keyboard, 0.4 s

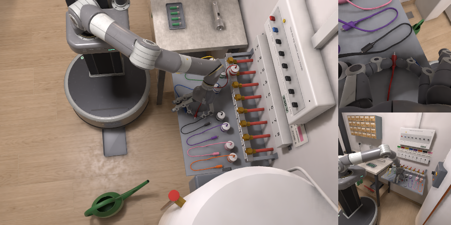R 234 1591 515, -22 80 -55, -95 -5 30, 7, tips 0 -18 156, 30 115 164, 0 12 160, -30 124 157. Base. Camera 1597, 6 95 31, 100 -6 0

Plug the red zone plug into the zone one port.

> a2 r12 w1 x7 index 0 -10 6 middle 0 -1 0 ring 0 -2 1
